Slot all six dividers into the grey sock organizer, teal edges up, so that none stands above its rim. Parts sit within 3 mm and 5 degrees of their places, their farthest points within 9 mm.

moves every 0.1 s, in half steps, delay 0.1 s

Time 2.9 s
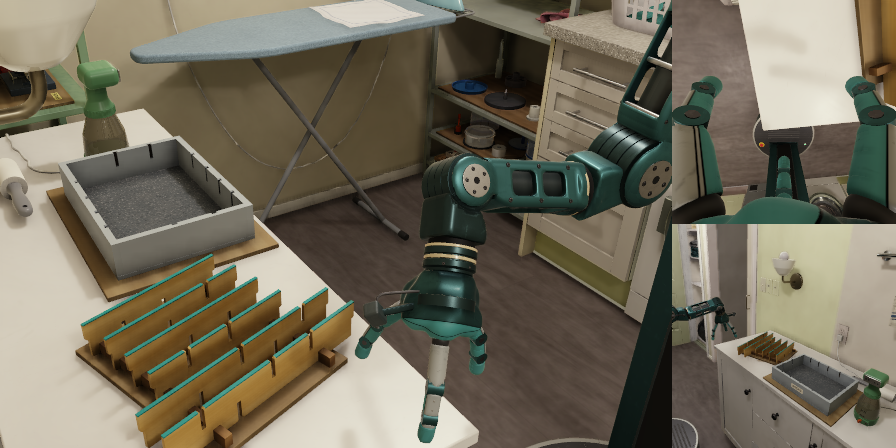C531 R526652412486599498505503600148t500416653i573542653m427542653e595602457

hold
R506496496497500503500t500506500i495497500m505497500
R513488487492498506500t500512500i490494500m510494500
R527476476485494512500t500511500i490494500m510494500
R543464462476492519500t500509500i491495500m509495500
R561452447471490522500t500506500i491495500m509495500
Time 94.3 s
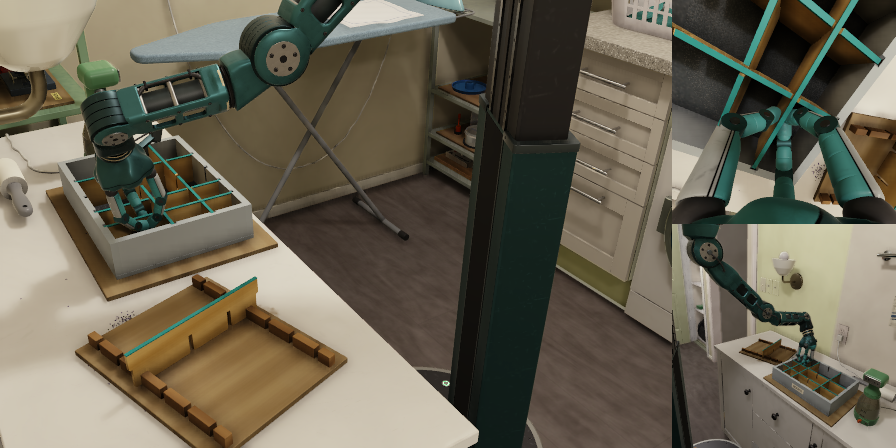C531 R418655513518598512553501415000t500488653i505503651m495503649e476582514

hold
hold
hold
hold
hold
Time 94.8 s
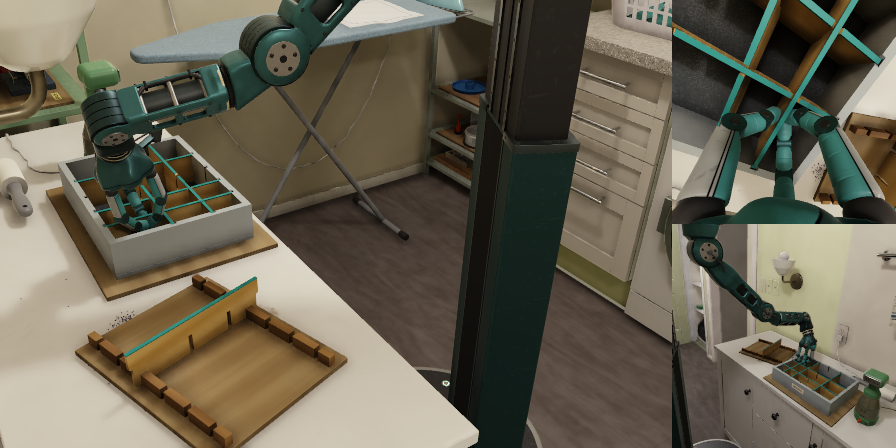C531 R418655513518598512553501415000t500488653i505503651m495503649e476582514

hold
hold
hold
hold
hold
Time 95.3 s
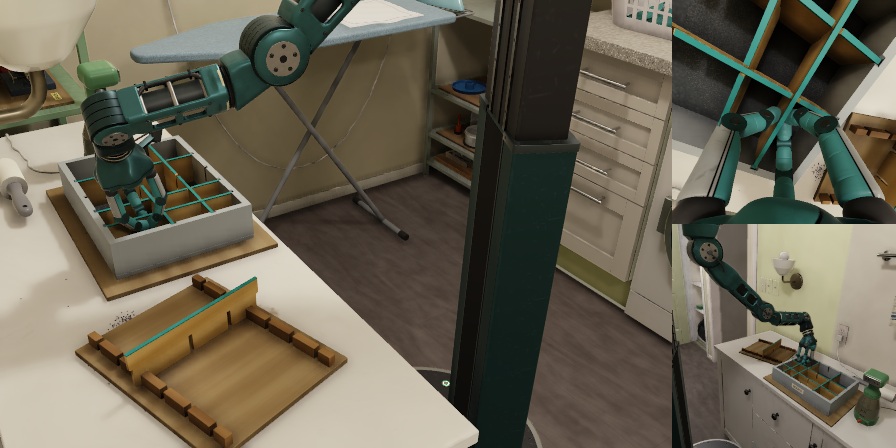C531 R418655513518598512553501415000t500488653i505503651m495503649e476582514

R500500500
hold
hold
hold
Rt500528482i471483473m526485477
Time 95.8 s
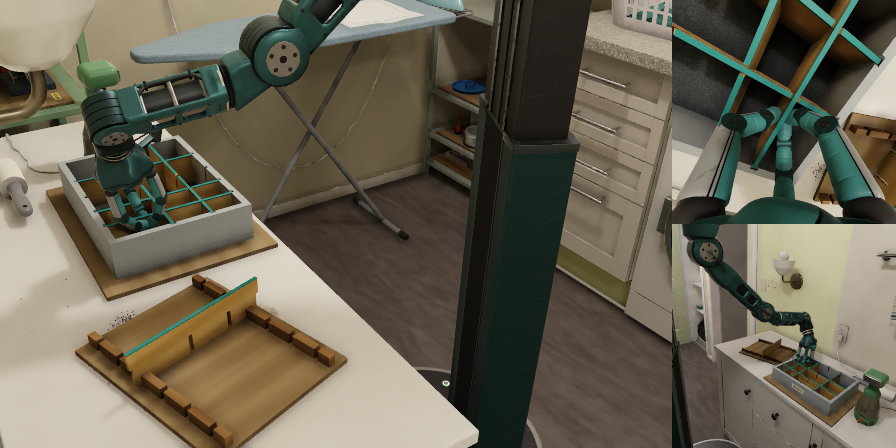C531 R418655513518598512553501415000t500488653i505503651m495503649e476582515

Rt500514493i485491489m514492491
Rt500499500i501500500m499500500
Ri502501500m498501500
Rt500499500i502501500m498501500
Rt500499499i502501499m498501499
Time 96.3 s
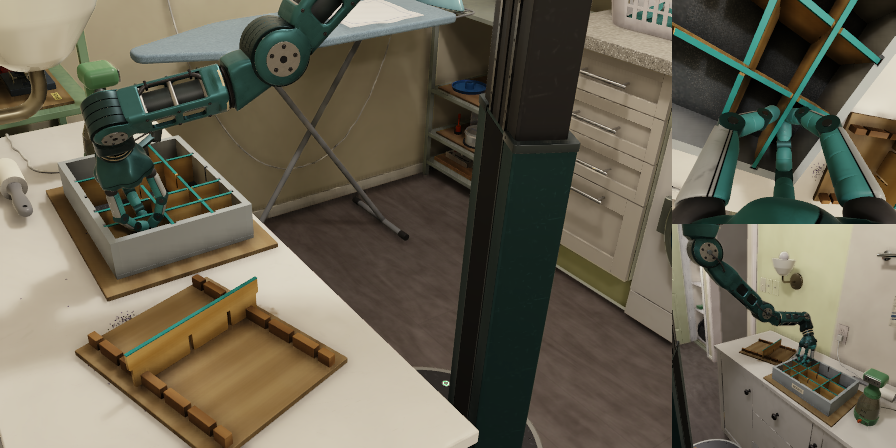C531 R418655513518598512553501415005t500485653i508504652m492504650e476582515

Rt500498500i503501500m497502500
Rt500491499i512507500m490506501
Rt500490500i514508501m488507503
R500500500t500494499m491505502
Rt500499500i510506502
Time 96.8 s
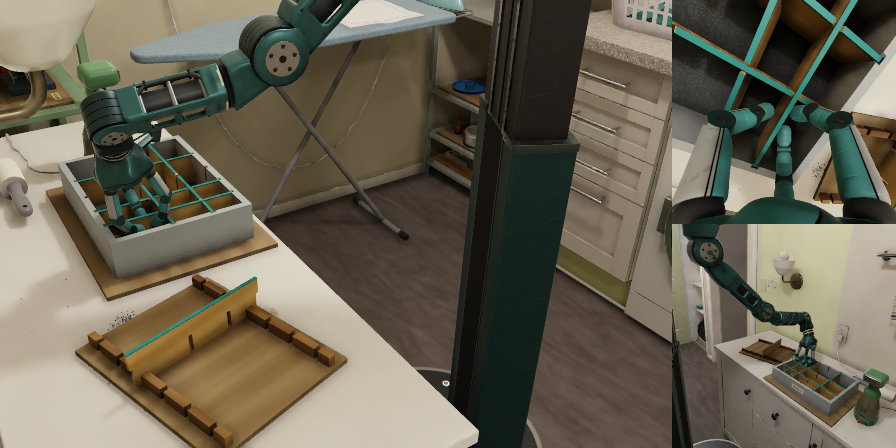C531 R418655513518598512553501415027t500475652i517510651m481511651e476582514

Rm498501501
Ri508504502
Ri507504502
R504496501
R504490501i506503502
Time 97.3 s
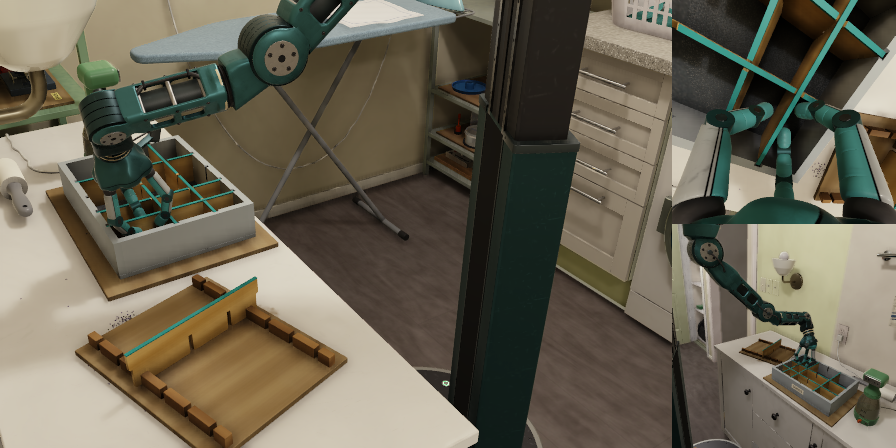C531 R418655513518598512553501415032t500476652i522513652m479512652e476582514

R504484501
R503470497499500502500
R504450493498498506500i500500501
R512452477492496516500i496498500
R524466455486494529500i495497499
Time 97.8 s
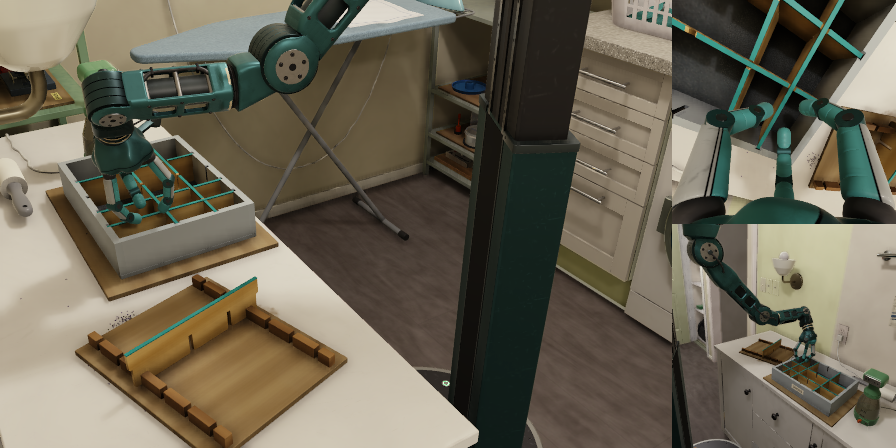C531 R419646510512599509554502416034t500476652i524514654m479512652e483588516

R535480440481494538500
R547486423476490545500
R556492411474486546500
R561496403477486536500
R562498399483486524500
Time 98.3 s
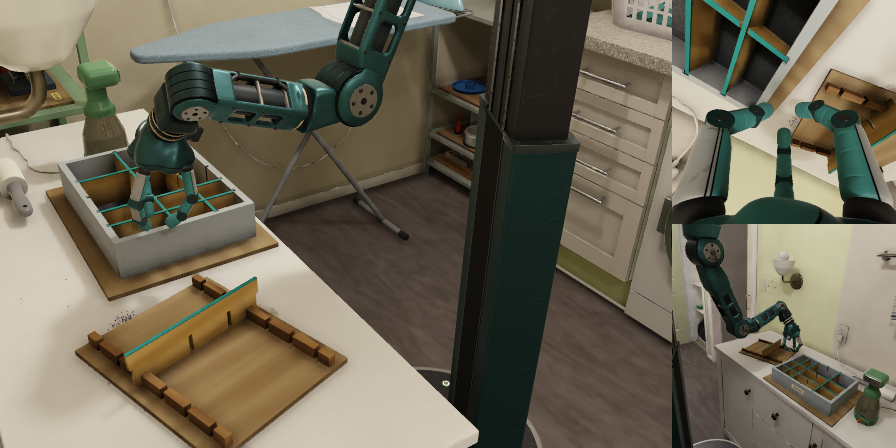C531 R431642488474596488561507421031t500476652i521512653m479512652e509602519

R561498396494484506500
R561500396504484489500
R561502396515484475500
R559508402522484467500
R551520418522486467500
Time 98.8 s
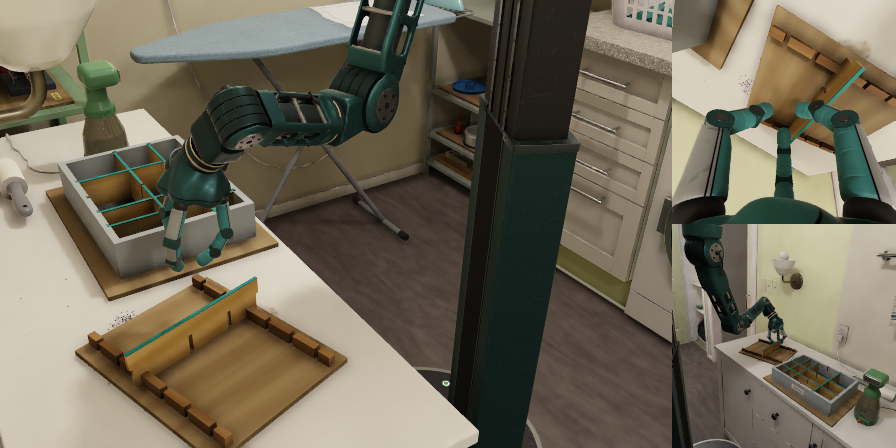C531 R447642463483598490571505430031t500476652i521512653m479512652e510599510

R540528440518490472500
R522530467510496484500
R508526490502498494500
hold
R499504504
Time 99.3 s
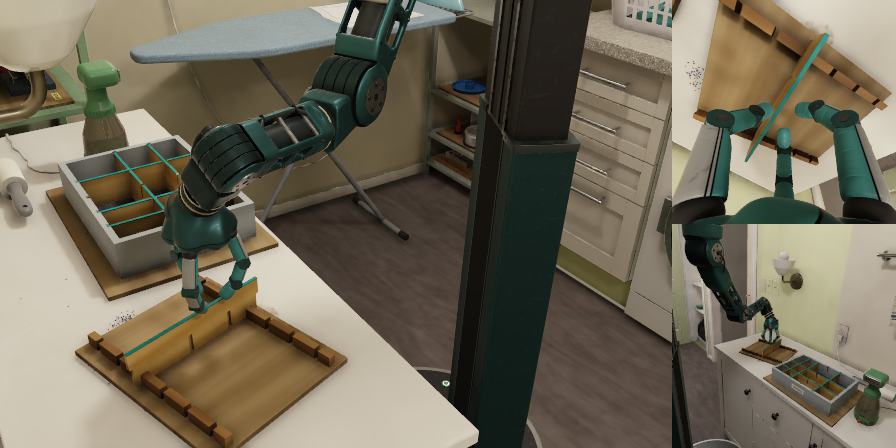C531 R455649452500600501576500435031t500476652i521512653m479512652e505590495

hold
R500500500
hold
hold
hold
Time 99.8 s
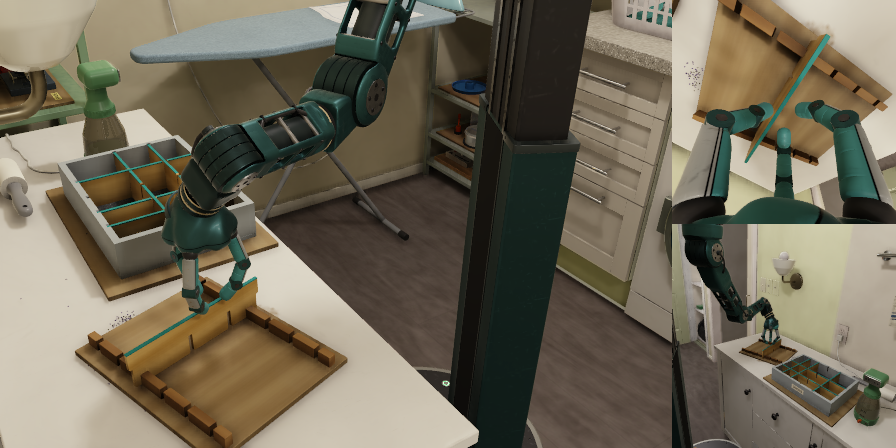C531 R455649452500600500576500435031t500476652i521512653m479512652e505591495

hold
hold
hold
hold
hold
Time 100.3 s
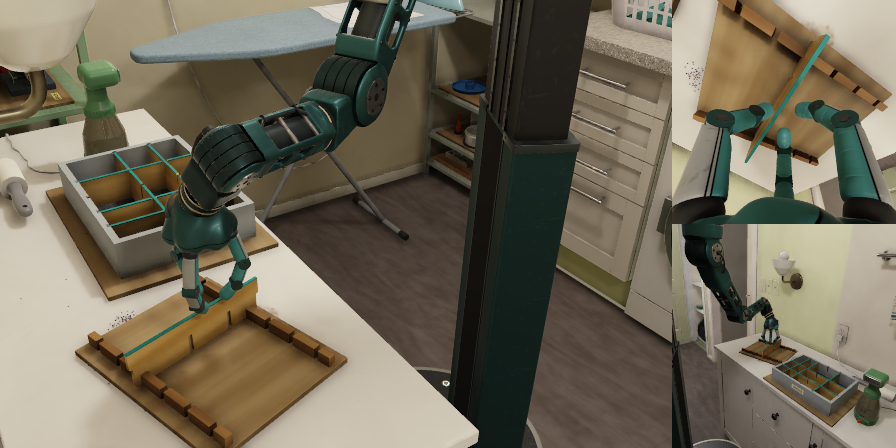C531 R455649452500600500576500435031t500476652i521512653m479512652e505591495

hold
hold
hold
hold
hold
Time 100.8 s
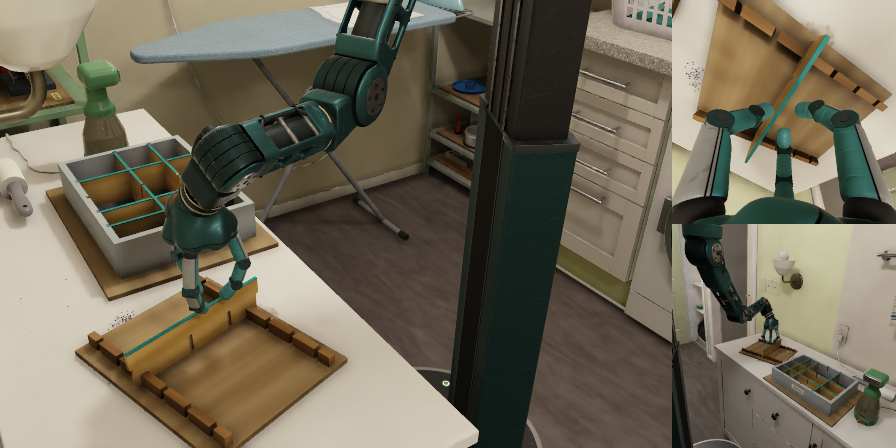C531 R455649452500600500576500435031t500476652i521512653m479512652e505591495

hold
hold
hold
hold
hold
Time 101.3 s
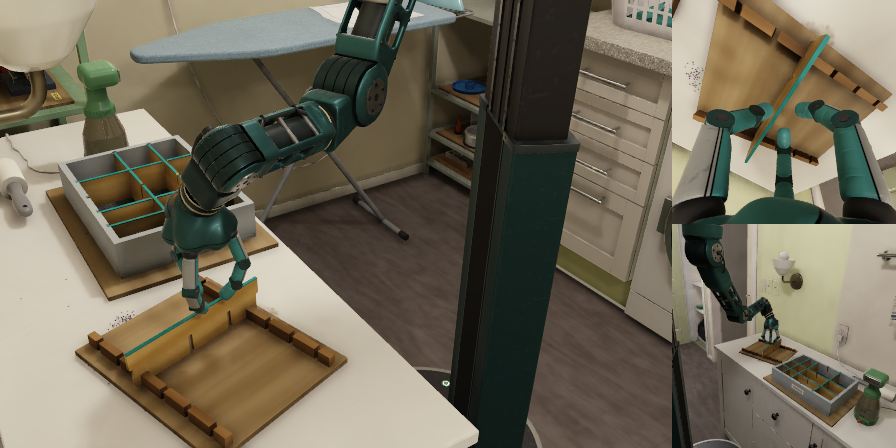C531 R455649452500600500576500435031t500476652i521512653m479512652e505591495

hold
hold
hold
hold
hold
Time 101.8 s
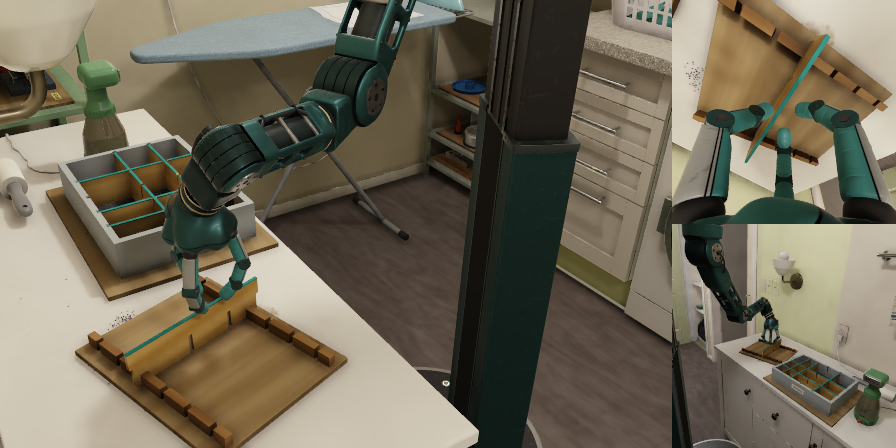C531 R455649452500600500576500435031t500476652i521512653m479512652e505591495

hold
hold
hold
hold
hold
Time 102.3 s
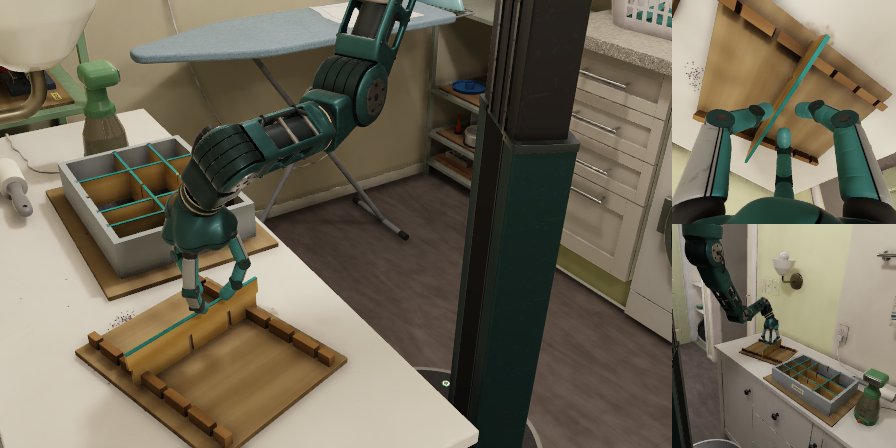C531 R455649452500600500576500435031t500476652i521512653m479512652e505591495

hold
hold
R500512500t500501500i499499500m501499500
R500524500t500505500i496497500m504498500
R498530499
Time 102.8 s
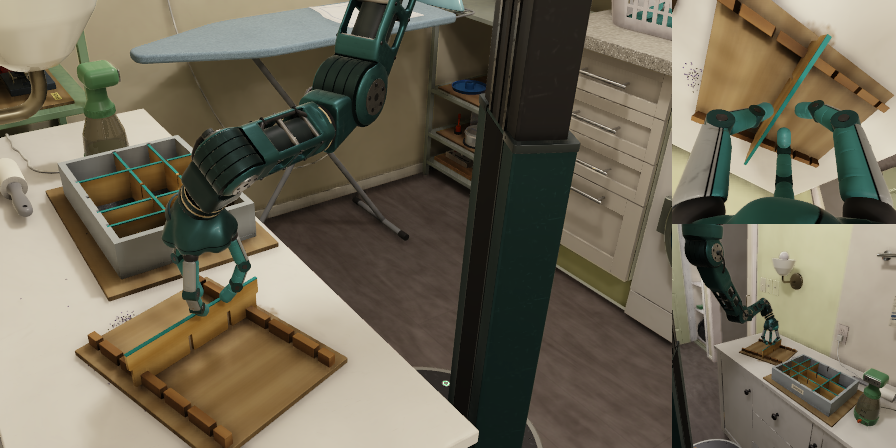C531 R455652452500600500576500435028t500478652i520511653m481511652e505591495

R498530499t500505500i495497500m504497500
R500524500t500505500i495497500m504497500
R502514501t500505500i495497500m504497500
R502506501t500505500i495497500m505497500
Rt500505500i495497500m505497500
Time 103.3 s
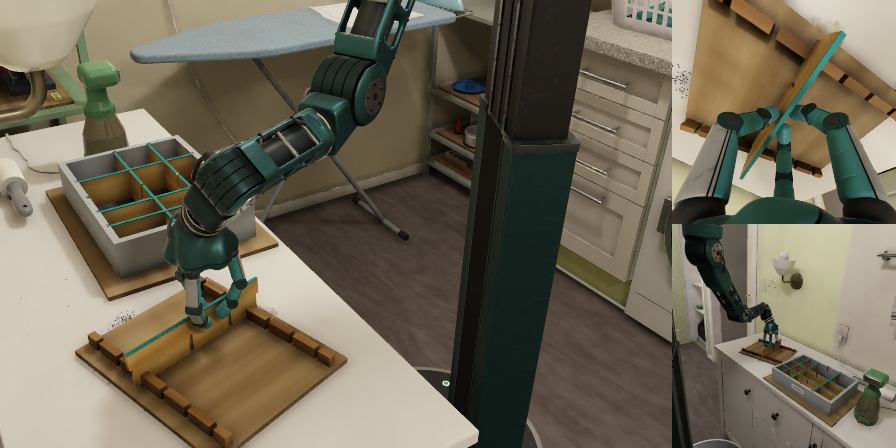C531 R454657452500600500576500435014t500485653i513508653m486508653e504590495

Rt500505500i495497500m505497500
Rt500500499i494497500m505497500
Rt500499499i494496499m500500499
Rt500507497i492496496m507496496
Rt500520490i482489486m519489487
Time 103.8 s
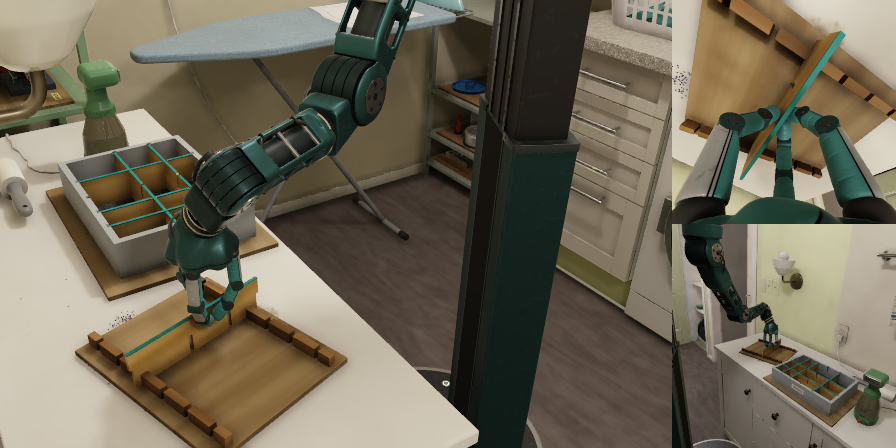C531 R455657452500600500576500435006t500485653i508504654m491505653e504590495

Rt500529483i472484475m529483476
Rt500531480i469482471m530482473
Ri471482473m529483475
Rt500530481m528483475
Ri471482474m528483475
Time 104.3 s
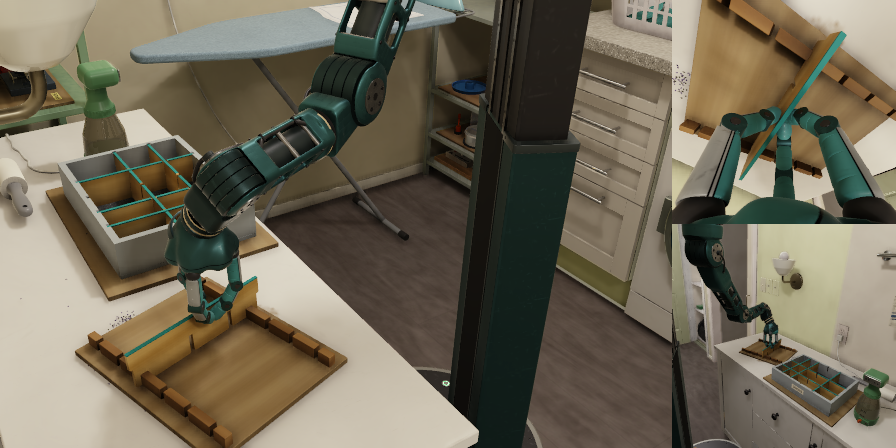C531 R455657452500600500576500435000t500488653i506503652m494503651e504590495

Ri472482474m528483475
Ri472482474m528482475
Ri472482474m528482475
Rt500530480i472482474m527482475
Ri472482474m527482475
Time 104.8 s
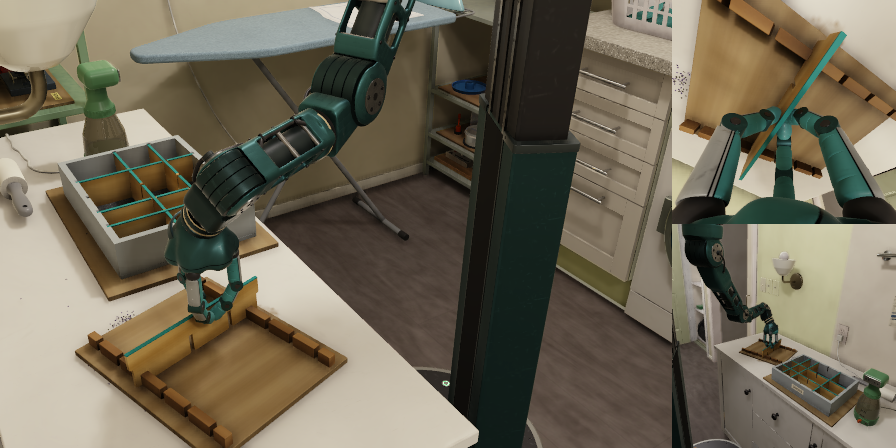C531 R455657452500600500576500435000t500488653i506503652m494503651e504590495

Ri472481474m527482475
R500496500i472481474m527481475
R499486502i473481474m527481475
R499472502i473481474m527481475
R499456504i473481474m527481475
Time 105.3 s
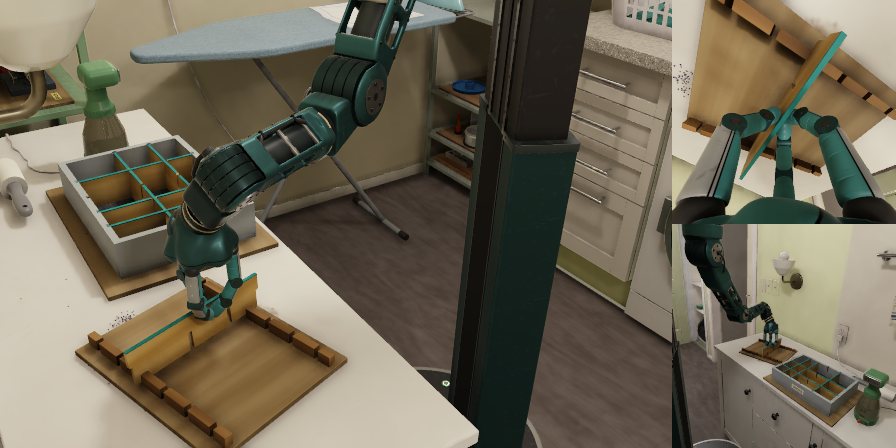C531 R454654452500600500576500435000t500488653i506503652m494503651e505591495

R494444513497502503500i473481474m526481475
R483436538491504514500i473480474m526480475
R473436567488506523500i473480474m526480475
R467442590486508527500i473480474m526480475
R464448600486510527500i474480475m526480475
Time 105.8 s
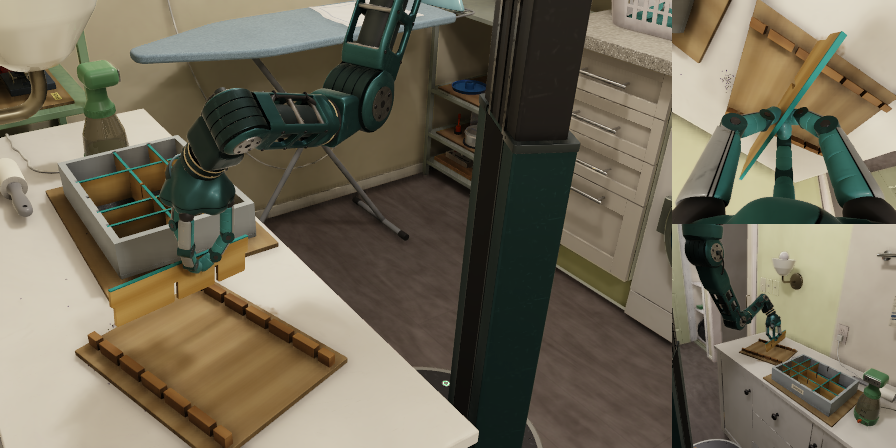C531 R449638465485599492572505431000t500488653i505503652m494503651e510598508

R461452603486510527500i474480475m526480475
R459456602492510525500i474480475m526480475
R461460603496510518500i474480475m526480475
R461466603500510513500i474480475m526480475
R460478605504510508500i474480475m525480475
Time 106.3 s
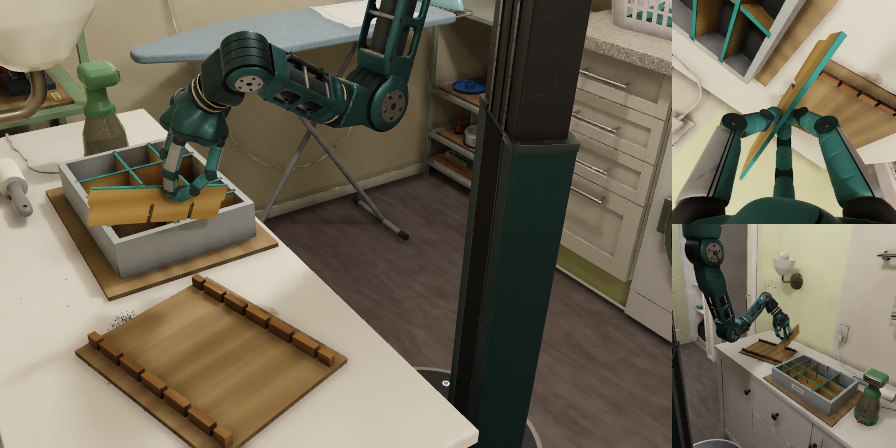C531 R438627491467593487565512425000t500488653i506503652m494503651e515604522

R459490607506512500500t500531479i475480475m525479475
R457502608508512494500i475480475m525479475
R455508607510510489500i475480476m525479476
R457514608513510481500i475480476m525479476
R459518608512510477500i475480476m525479476
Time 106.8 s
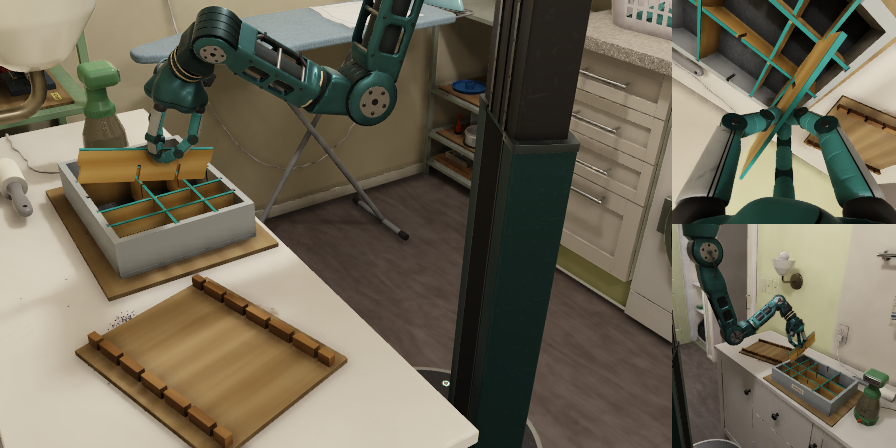C531 R426627524473596498558514419000t500488653i506503652m494503651e508603529

R461520603514510473500i475480476m525479476
R464522591514510473500i476480476m525479476
R474528569509506480500i476480477m524479476
R485532544506504487500i476480477m524479476
R493528521i476480477m524479476
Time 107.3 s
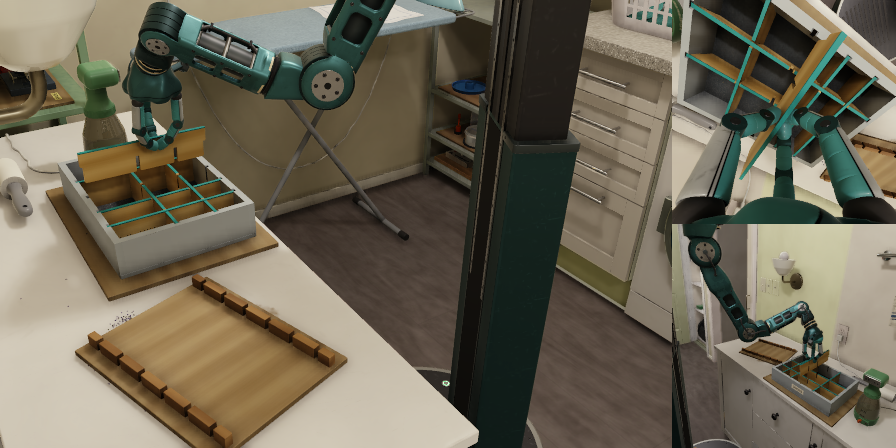C531 R418634546494600507554509417000t500488653i506503652m494503651e494598533

R497520508503500499500i476479477m524479476
R500514500i476479477m524479476
R501508498i477479477m524479476
Ri477479477m524479476
Ri477479478m524478477
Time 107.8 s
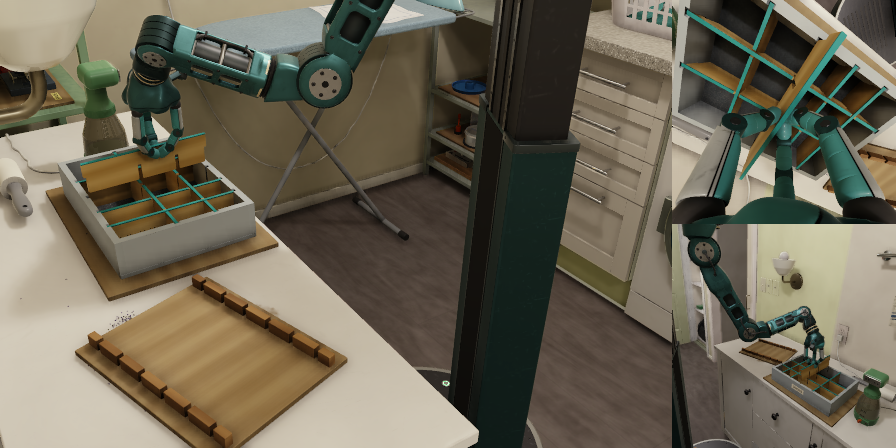C531 R418638547495600509555510417000t500488653i506503652m494503651e494598533

Ri477479478m524478477
Ri477479478m523478477
Rt500531478i477479478m523478476
Ri478479478m523478476
Ri478479478m523478476
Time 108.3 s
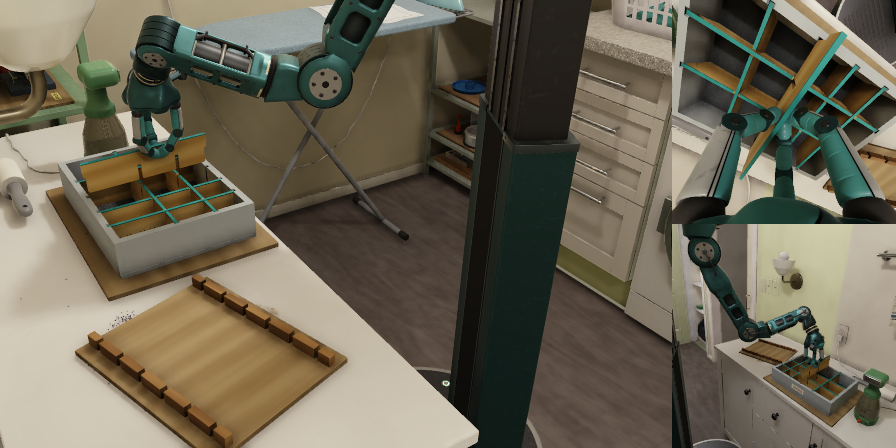C531 R418638547495599509555510417000t500488652i506503652m494503651e494598533

Ri478479479m523478477
Ri478479479m523478477
Ri478479479m523478477
Ri478479479m523478477
Ri479479479m522478477
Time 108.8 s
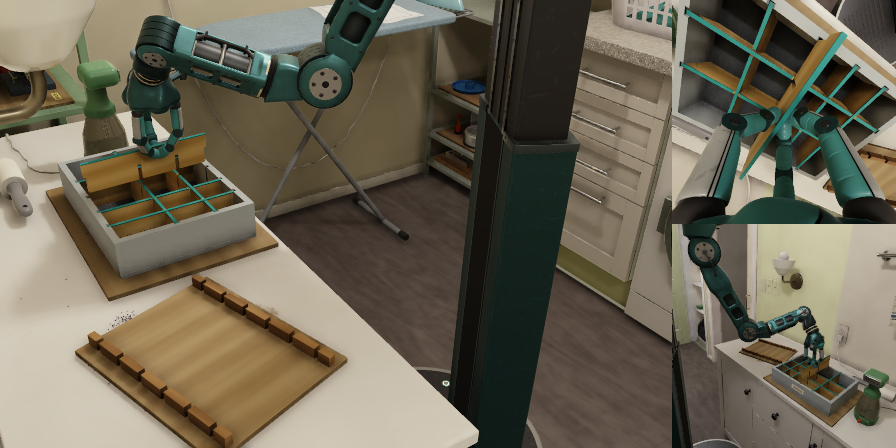C531 R418638547495599508555510417000t500488652i506503652m494503651e495598533

Ri479479479m522478477
Ri479479479m522478477
Ri479479479m522477477
Ri479479479m522477477
Ri480479480m522477478
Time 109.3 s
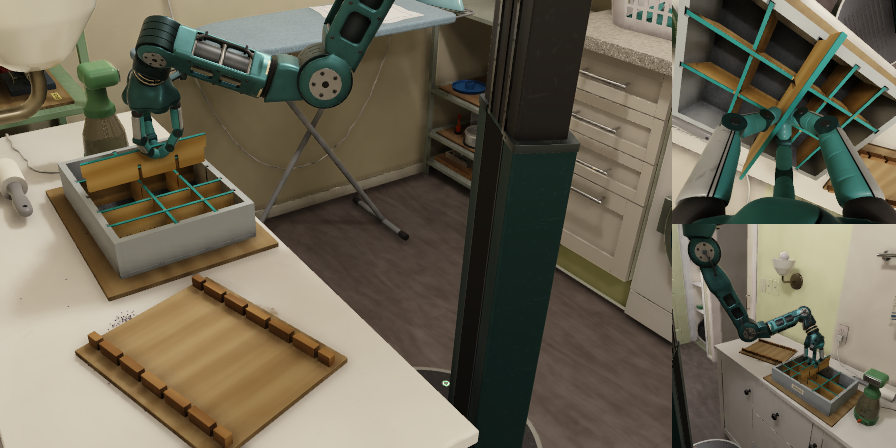C531 R418638547495599508555510417000t500488652i506503652m494503651e494598533

Rt500532478i480479480m522477478
Ri480479480m522477478
Ri480479480m522477478
Ri480479481m521477478
Ri480479481m521477478
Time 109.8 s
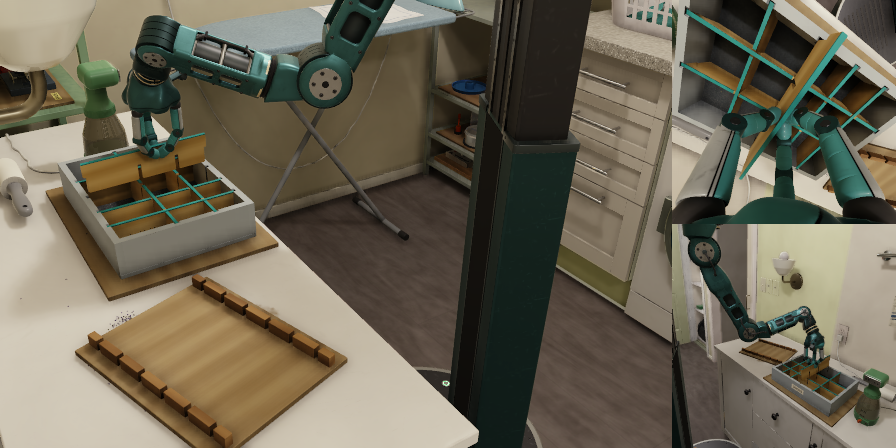C531 R418638547495599508555510417000t500488652i506503652m494503651e494598533

Ri481479481m521477478
Ri481478481m521477478
Ri481478481m521477478
Ri481478481m521477478
Ri481478481m521477478
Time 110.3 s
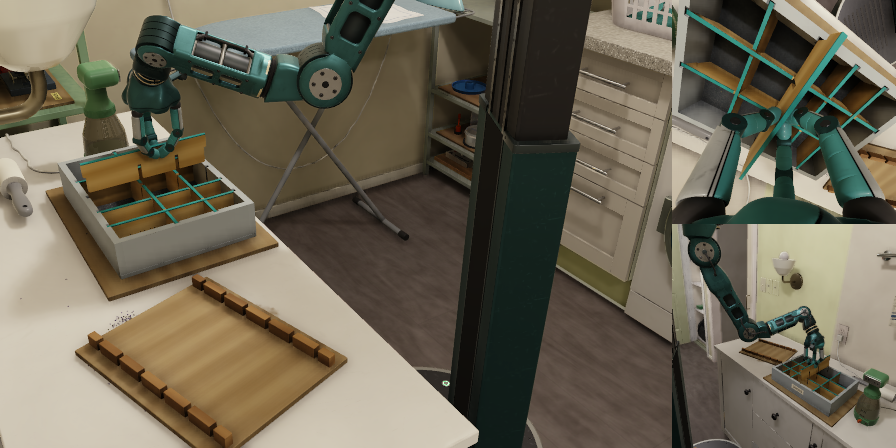C531 R418638547495599508555510417000t500488652i506503652m494503651e494598533

Ri481478481m521477478
Ri482478481m520476478
Ri482478481m520476478
Rt500532477i482478481m520476478
Ri482478481m520476478
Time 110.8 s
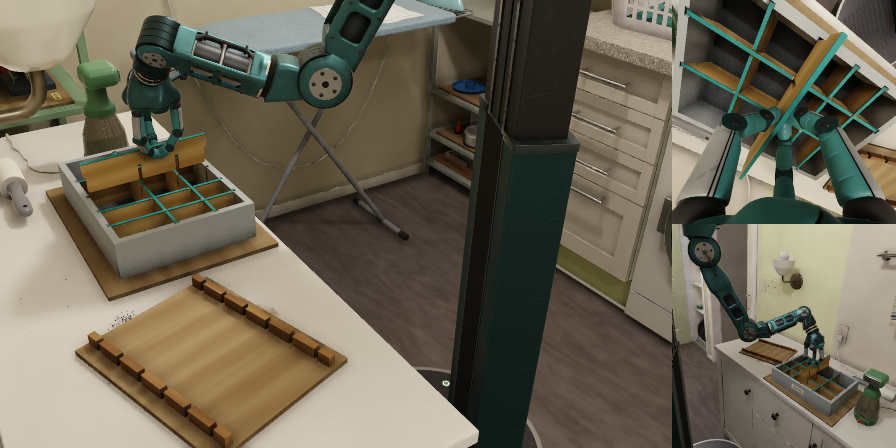C531 R418638547495599508555510417000t500488652i506503652m494503651e494598533

Ri482478481m520476478
Ri482478482m520476478
Ri483478482m520476479
Ri483478482m520476479
Ri483478482m520476479
